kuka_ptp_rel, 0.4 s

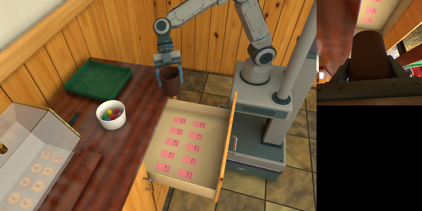R joints -24 22 13 90 43 68 -91, 414 428 376, -32 63 -71, -92 -37 9, 78. Torso joints 358. Camera 174 1133 1034, 27 -63 -73, -94 -32 -8

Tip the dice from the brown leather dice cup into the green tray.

PTP_REL {A1 1.89, A2 8.03, A3 -3.79, A4 -13.94, A5 6.56, A6 -0.37, A7 14.74}
GRIP(68.2)
